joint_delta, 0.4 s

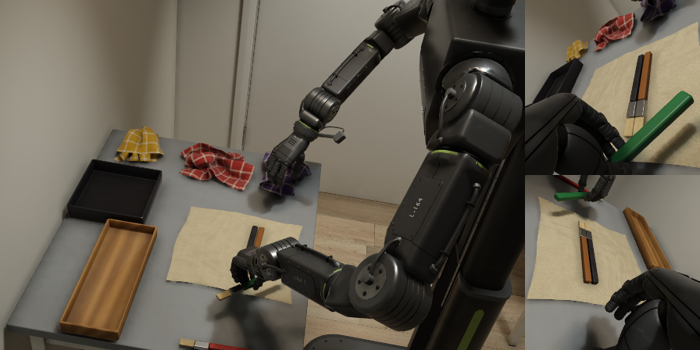R joints 18 56 -68 109 32 -29 12, 350 -164 92, 0 0 -100, 64 77 0, 39, tips 12 13 104, 18 65 106, 3 65 105, -11 66 102, -23 67 92. L joints 23 50 -72 96 43 -22 -1, 383 154 62, 2 -4 -100, -61 79 -4, 12, tips 11 -24 105, 17 -49 106, 3 -48 106, -10 -47 102, -23 -45 92. Torso joints 913. Base. Camera 336 1093 1111, 5 -78 -63, -98 -15 11

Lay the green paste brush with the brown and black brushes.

R500500500499501500500500t500500500i500500500m500500500r500500500l500499500 L331350704527175334752488t499487496i500506498m500502499r500502499l500499500 B500500500
